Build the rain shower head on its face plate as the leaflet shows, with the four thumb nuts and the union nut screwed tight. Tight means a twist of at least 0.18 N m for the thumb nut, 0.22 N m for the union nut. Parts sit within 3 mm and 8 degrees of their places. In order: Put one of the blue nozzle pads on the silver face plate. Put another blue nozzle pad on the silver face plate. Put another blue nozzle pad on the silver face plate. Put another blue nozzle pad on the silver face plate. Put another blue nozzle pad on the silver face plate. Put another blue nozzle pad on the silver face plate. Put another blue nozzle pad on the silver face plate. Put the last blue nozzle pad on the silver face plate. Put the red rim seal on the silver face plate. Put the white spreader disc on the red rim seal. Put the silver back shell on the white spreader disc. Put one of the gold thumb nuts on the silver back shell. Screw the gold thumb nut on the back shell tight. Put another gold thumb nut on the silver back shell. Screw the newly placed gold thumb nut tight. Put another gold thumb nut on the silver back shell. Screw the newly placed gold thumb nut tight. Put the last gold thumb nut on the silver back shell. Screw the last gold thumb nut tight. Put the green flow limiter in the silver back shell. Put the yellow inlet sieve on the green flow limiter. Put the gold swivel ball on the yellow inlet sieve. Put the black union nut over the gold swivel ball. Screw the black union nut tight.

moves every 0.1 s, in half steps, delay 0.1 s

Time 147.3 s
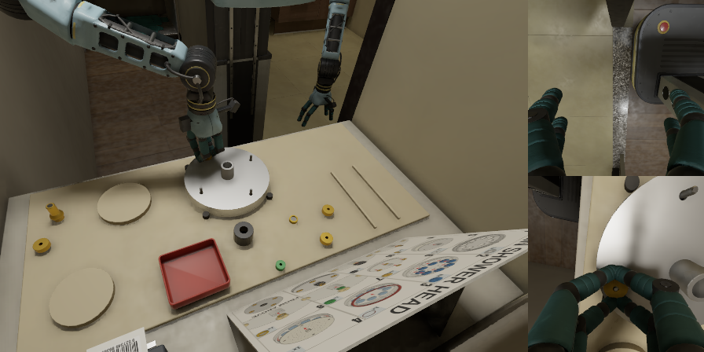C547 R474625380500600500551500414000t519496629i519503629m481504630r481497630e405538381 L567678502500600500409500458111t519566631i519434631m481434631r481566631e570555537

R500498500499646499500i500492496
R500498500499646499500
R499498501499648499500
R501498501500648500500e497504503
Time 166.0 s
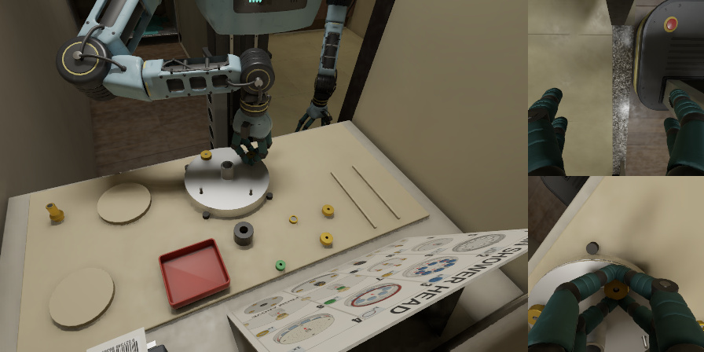C547 R502624382500600500589500454000t519496630i519503630m481508630r481496630e426573377 L568694502500600500409500458111t519566631i519434631m481434631r481566631e570570536

R500500500500646500500
R500502500500646500500
R499502501499646499500
R499502501499646499500e504532528
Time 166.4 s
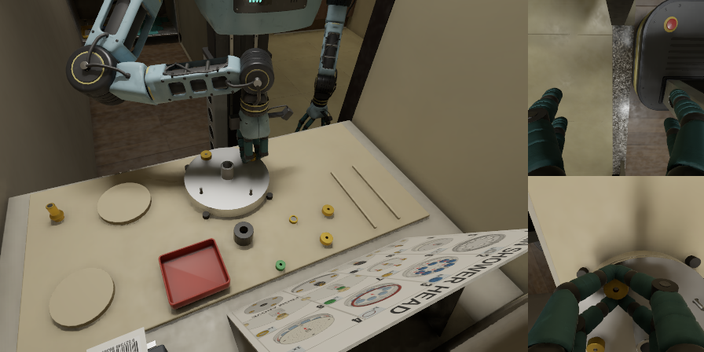C547 R502624381500600500521500402000t519496630i519503630m481508630r481496630e426578381 L568694502500600500409500458111t519566631i519434631m481434631r481566631e570570536

R499502501500646500500
R497500500500646500500
R497502500500640500500
R499502501500598500500
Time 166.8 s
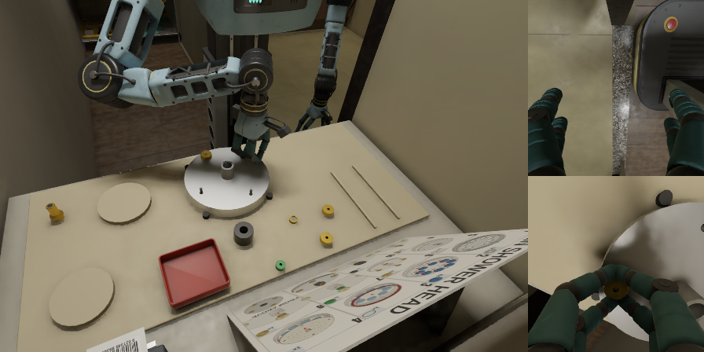C547 R502624381500600500438500421000t519496630i519503630m481508630r481496630e427584387 L568694502500600500409500458111t519566631i519434631m481434631r481566631e570570536

R499500501500552500500
hold
hold
hold
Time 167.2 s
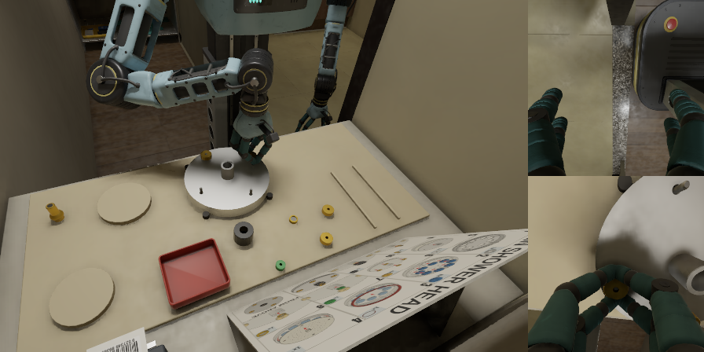C547 R502624381500600500416500446000t519496630i519503630m481508630r481496630e428588390 L568694502500600500409500458111t519566631i519434631m481434631r481566631e570570536

Rr500507497
R499498501500490500500t499501499i500498498m500495498r500503498
R499498501500450500500t499495500i500505500m500501499r500496500
R499498501500404500500t499491501i500510501m500505501r500491501e490470469
R499498501499370499500t500490502i500510502m500506501r500490501
